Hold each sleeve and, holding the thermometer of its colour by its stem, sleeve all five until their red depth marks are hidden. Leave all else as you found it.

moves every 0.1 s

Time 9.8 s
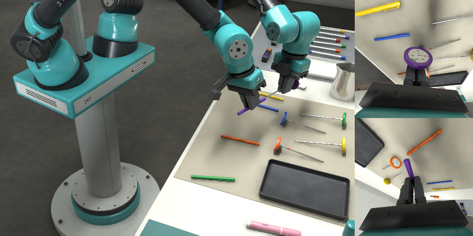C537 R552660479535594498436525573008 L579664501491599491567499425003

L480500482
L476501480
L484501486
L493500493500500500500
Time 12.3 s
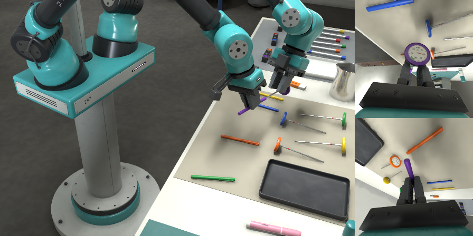C537 R553660479536593499436526572008 L571658495466589470566499424018

L501500501
L502500501499499501500
L501499501
hold
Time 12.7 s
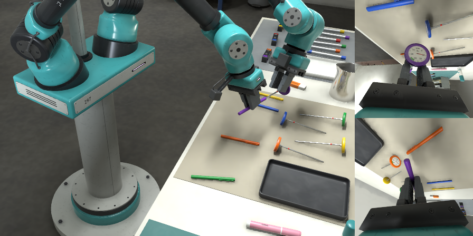C537 R553660479536593499436526572008 L572658495465588468566499425018

hold
L500501500500500500482
hold
hold
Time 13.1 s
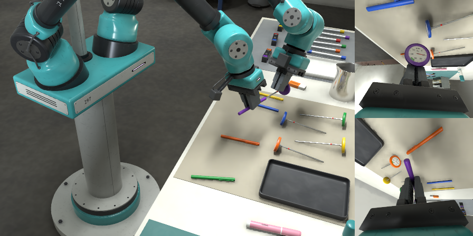C537 R553660479536593499436526572008 L572658495465588468566499425004

hold
hold
L496500496
L491500492
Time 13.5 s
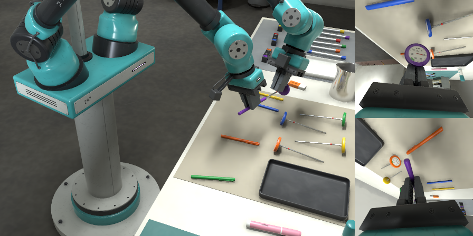C537 R553660479536593499436526572008 L571658495465588468566499425003

L484499486
L479499481
L479500481
L483500485
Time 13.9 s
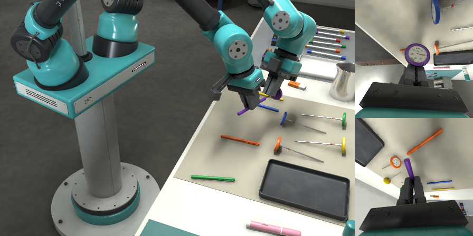C537 R553660479536593498436526572008 L563658488466589469566499425003

L487500489
L492500493
L496500496
hold
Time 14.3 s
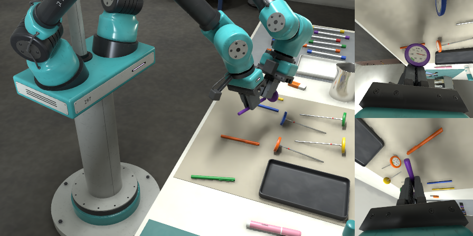C537 R553660479536593498436526572008 L561658486465588469566500425003

hold
L499500500500500501510
L500500500500500501517
L501500500
hold
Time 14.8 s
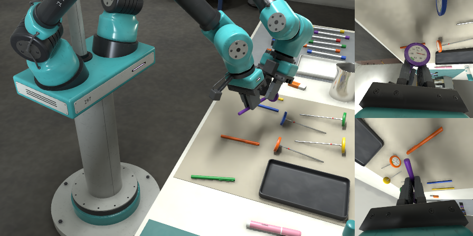C537 R553660479536593499436526572008 L561658485465588469566500425019

hold
L500498500500501499500
L500492500499502498500
R500500500500501500500 L501486500499504496500
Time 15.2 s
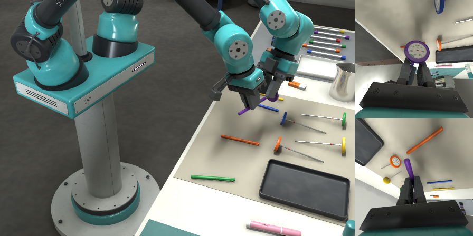C537 R553660479536593499436526572008 L561656486466589469564498424020

R498502498501505500500 L506482502499508493503
R496503495502509500500 L512483503499511490500
R494505492503513500500 L522494504499512489500
R493507490504516500500 L529506505499514488500
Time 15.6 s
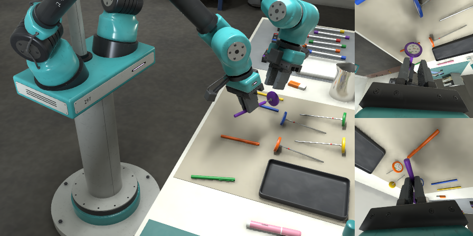C537 R551662477536593496448523582008 L568651487474593472550488414023

R492507489505517500500 L532513506499514488500
R492507488505518499500 L533513506500514487500
R492507489504517499500 L533512506501514487500
R492507489504517499500 L533513506501514488500
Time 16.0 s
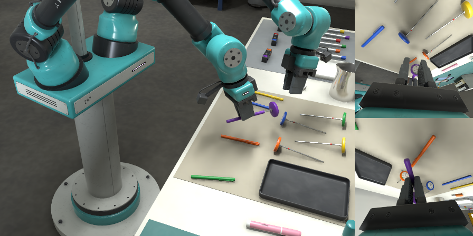C537 R548665473535593494469518593008 L581656489485596476529481406023

R492507489504518499500 L533512506501514488500
R493507489504518499500 L533512506502515488500
R493507489504517499500 L533512507503515488500
R492507489505517499500 L532513506503514488500
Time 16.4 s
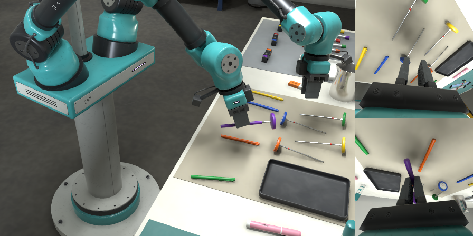C537 R544668467534594490499511599008 L597662492499598481501481402023

R492507490505518498500 L533512506503514489500
R492507489504517498500 L533512506504515489500
R492508489504517498500 L534513506505515489500
R493510490504517498500 L533512506505515489500
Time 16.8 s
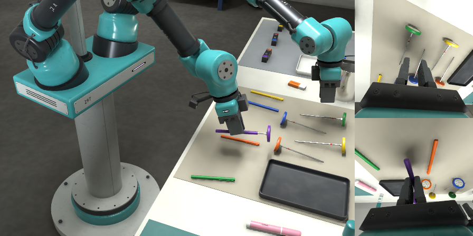C537 R541671463534593487523505597008 L610667495510598485479488403023

R495517492503514498500 L532512506505514490500
R497523496502510499500 L529510505505513491500
R499526499502507499500 L522509504504509493500
R500524500501505499500 L514505503503505496500
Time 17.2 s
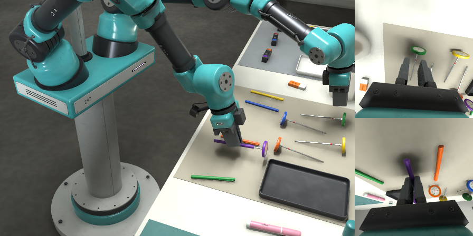C537 R540682461533593485540501592008 L623671497521597490459499409023

R500519500501503499500 L506502501501503498500
R500512500501502499500 L501501500
R500506500
R500502499500500500516
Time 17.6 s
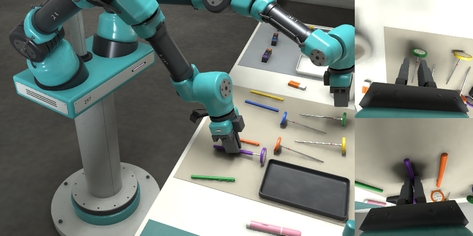C537 R540686461533593485542500591009 L624672497522597490457500410023

hold
hold
hold
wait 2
R500492500500499501500
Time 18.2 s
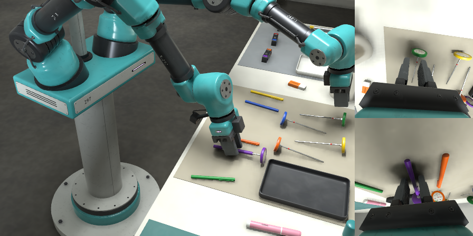C537 R540686461533593485542500591024 L624672497522597489458500409023

R500484500500497501504
R499474499500495502500
R497467498500493503500
R489470490501491503500
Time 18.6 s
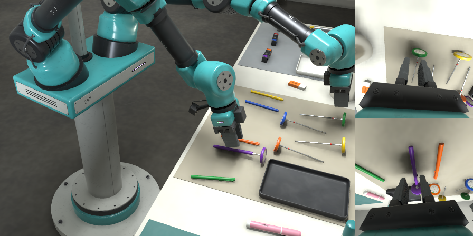C537 R539676460532594487535501594028 L624672497522597489458500409023

R476486475501490504500
R467496464501489504500
R465499461501489504500
R467499464501491504500
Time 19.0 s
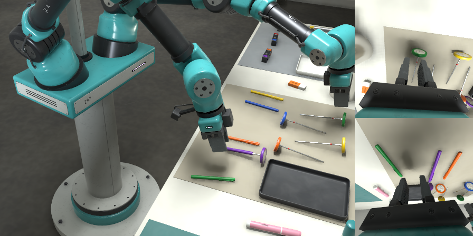C537 R527672447528596494520500598028 L624672497522597489458500409023

R472499469500492503500
R479500477500494502500
R487501486500496501500
R493500492500498501500
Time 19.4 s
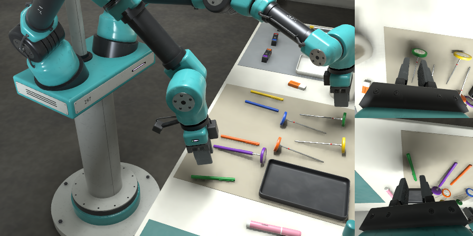C537 R517672436526596497510500599028 L624672497522597489458500409023

hold
R500500499
hold
hold
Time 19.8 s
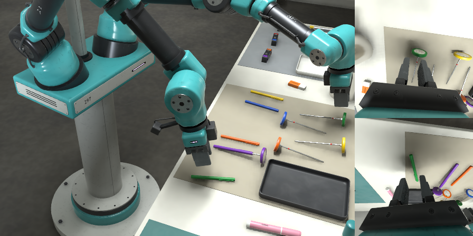C537 R517672435526597497510500600028 L624672497522597489458500409023

R503505500 L499505498
R507512499 L496512497
R513522499500499500500 L492523495
R516528499 L490528494
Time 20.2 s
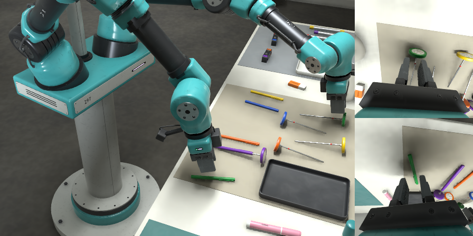C537 R521679435526597498509500600028 L621679496522597490458500409023

R514528500 L493528495
R509522499500500500500 L497522498
R505515499 L499516500
R502509500 L500509500
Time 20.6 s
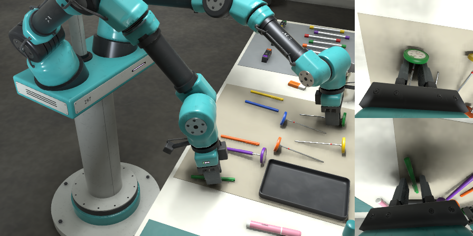C537 R524687435525597498509500600028 L620688495522597490458500409023

hold
R500502500
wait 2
R500501500500500500492 L500501500500500500491
R500501500500500500472 L500500500500500500477
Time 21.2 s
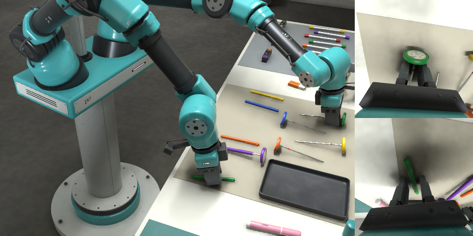C537 R524688435525597498509500600025 L620688494522597489458499409017

hold
hold
hold
R500499500 L501499500
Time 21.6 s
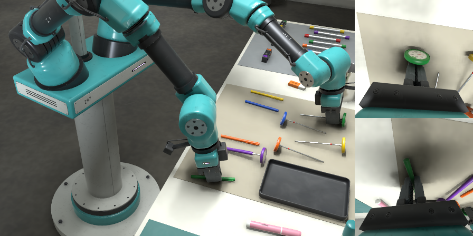C537 R524688435525597498509500600008 L620688495522597489458500409003

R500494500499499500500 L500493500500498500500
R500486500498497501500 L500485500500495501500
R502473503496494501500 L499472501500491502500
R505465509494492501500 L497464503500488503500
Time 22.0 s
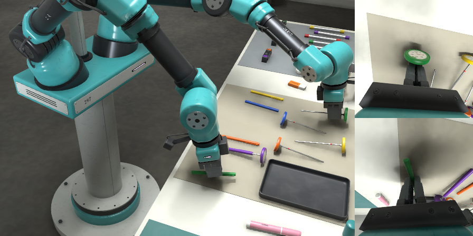C537 R525681435525597496504503600008 L620681495521597491465499406003

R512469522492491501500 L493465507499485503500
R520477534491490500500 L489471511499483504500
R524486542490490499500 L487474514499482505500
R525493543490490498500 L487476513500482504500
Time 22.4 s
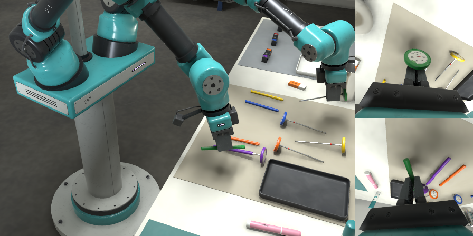C537 R532671449525596486490517598008 L616668499517598494489496401003

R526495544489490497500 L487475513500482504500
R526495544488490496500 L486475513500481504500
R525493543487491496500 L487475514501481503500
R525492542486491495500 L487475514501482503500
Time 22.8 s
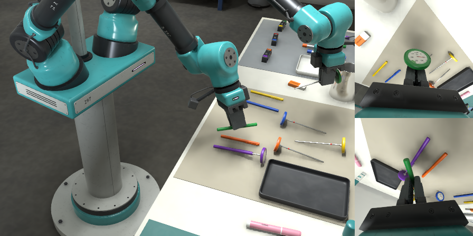C537 R543668468532591473477536591008 L610657505513599500518497402003

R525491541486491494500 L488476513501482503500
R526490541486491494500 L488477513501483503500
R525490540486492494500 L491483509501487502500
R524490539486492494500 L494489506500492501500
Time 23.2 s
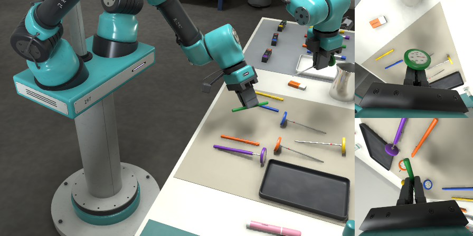C537 R554664486544580459470556577008 L605647510509600503541499409003

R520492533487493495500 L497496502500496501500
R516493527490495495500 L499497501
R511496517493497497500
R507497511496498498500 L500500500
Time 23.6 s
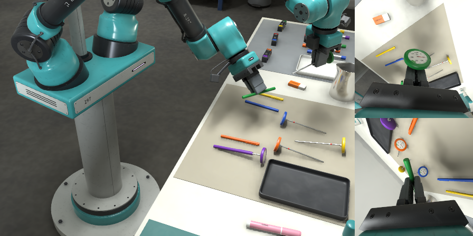C537 R561661497552570452469569566008 L604646511508600504545500411003

R503499505498499499500
hold
hold
L498506502499500502500
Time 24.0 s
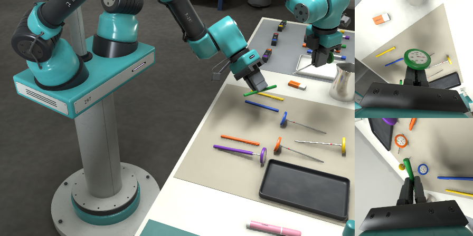C537 R562660499554568450469571563008 L604646511508600504545500411003

L495513504498500504500
L492524506497500507500
L488532508495500510500
L489533509495500510500
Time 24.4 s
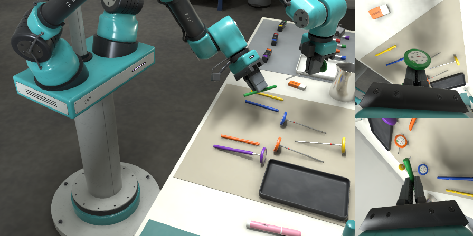C537 R562660499554568450469571563008 L601656514498600499545500411003

L490526507495500508500
L490517503497500505500
L492506500499500502500
hold
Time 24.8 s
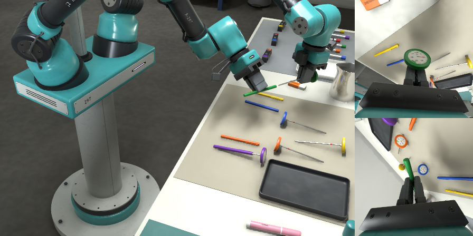C537 R562660499554568450469571563008 L597663515490599494545499411003

L499500500
L500500500
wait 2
L498500499
L496501498
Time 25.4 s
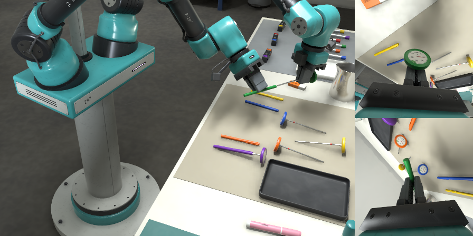C537 R562660499554568450469571563008 L596663515490599494545500411003

L494500497
L492500496499499501500
L487500493
L483500491500500500500
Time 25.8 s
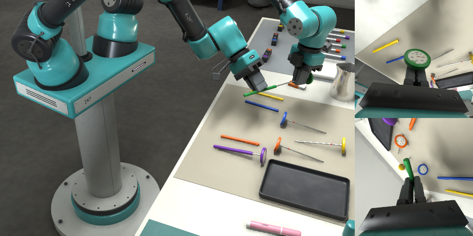C537 R562660499554568450469571563008 L592664513489599493545499411003

L478499489
L475499487
L476500487
L478500488
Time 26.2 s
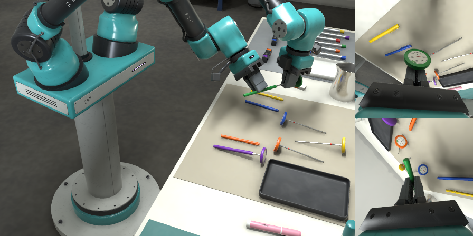C537 R562660499554568450469571563008 L583664509489599494545499411003

L483500491
L489500494
L495500497
hold
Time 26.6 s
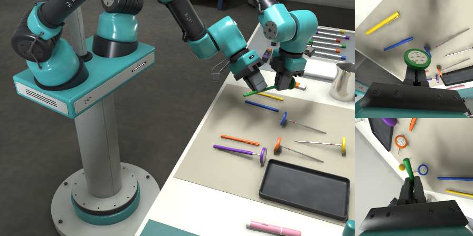C537 R562660499553568450469571563008 L577664506489599494545500411003

R501500501
hold
L500500500500500500515
hold
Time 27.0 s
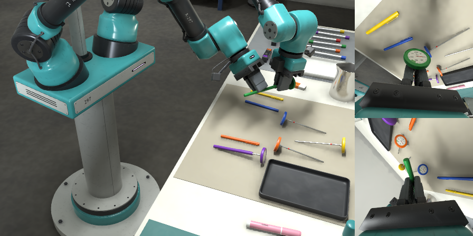C537 R562660499554568450469571563008 L577664505489599494545500411012

hold
hold
hold
L500498500498500503500
L500496500496500507500
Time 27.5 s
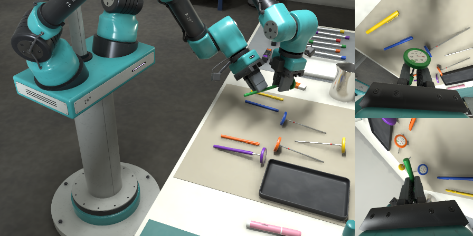C537 R562660499554568450469571563008 L577663505487599493545499411018

L499495500495500511500
L498494499493500514500
L499493499492500515500
L500493500493500514500
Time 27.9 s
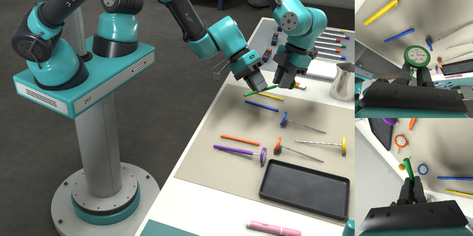C537 R562660499554568450469571563008 L577660505469594483545499411018

L499495500495501510500
L499497500496501507500
hold
hold
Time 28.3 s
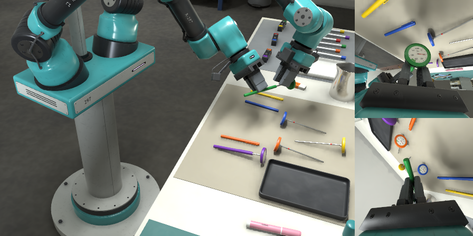C537 R562660499554568450469571563008 L577659505458588478544499410018

hold
hold
L502499500
L503498501500499501500
hold
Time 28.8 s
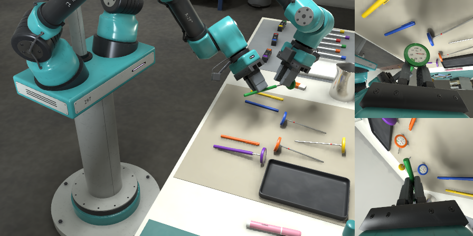C537 R562660499554568450469571563008 L577658505458588478545499411018

hold
L499500500500500500482
L500500500
hold
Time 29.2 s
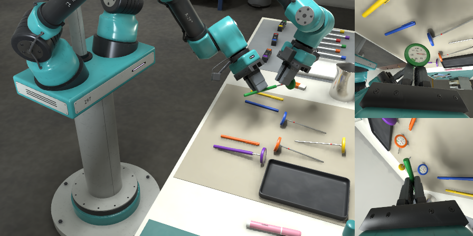C537 R562660499554568450469571563008 L577658505458588478545499411004

hold
L499500500
L496500498
L492500496
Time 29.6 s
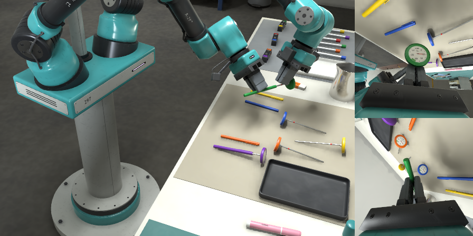C537 R562660499554568450469571563008 L577658505458588478545499411003

L488500494
L487500493
L489500494
L493500496
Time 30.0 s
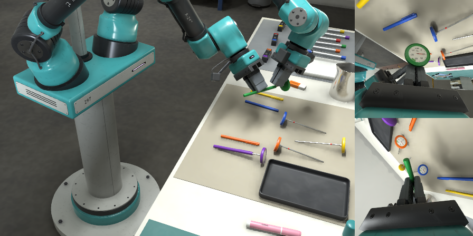C537 R562660499553568450469571563008 L572658503458588478545499411003

L496500498
L498500499
L498500499
hold
L498500499500500500510
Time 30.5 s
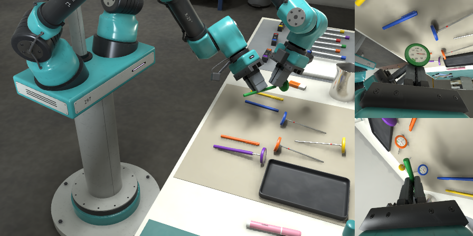C537 R562660499553568450469571563008 L571658503458588478545499411003

L499500499500500500507
L501500500500500501516
hold
hold
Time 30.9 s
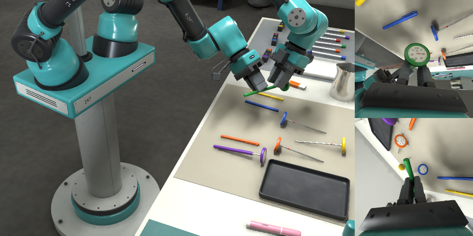C537 R562660499554568450469571563008 L572658503458588478545500411020

hold
L500499500500500500503
L500493500501498499500
R499500499 L500486501502495499505
